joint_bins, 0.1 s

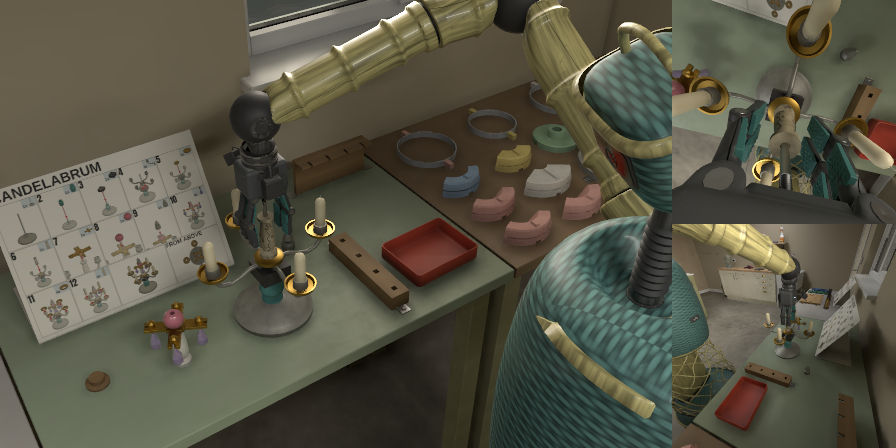R joints 126 17 58 98 -56 -70 77, 713 50 210, 0 -1 -100, -22 -98 1, 56. Torso joints 520. Camera -168 734 1062, 57 -56 -61, -71 -71 -1

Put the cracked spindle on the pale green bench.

128 128 128 128 128 128 128 51 128
